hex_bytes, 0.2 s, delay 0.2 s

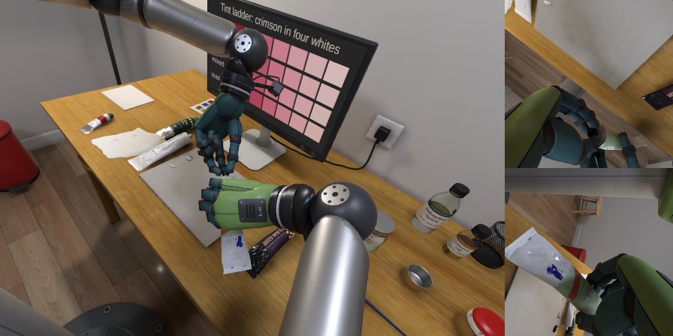R 4 353 277, -18 64 75, -96 4 -26, 29, tips 13 25 125, 22 69 125, 4 70 125, -13 68 122, -28 66 109. L -9 318 334, 17 48 -86, 62 -73 -28, 8, tips 15 -36 124, 24 -59 125, 6 -59 125, -10 -41 64, -21 -39 58. Camera 520, 9 68 73, 99 -13 0

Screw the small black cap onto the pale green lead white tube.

800800800800800800DA4800800800800800800800800800800800800800800800800800800800800800FFF8008008008008008008008008008018017E37FC7FF7EC
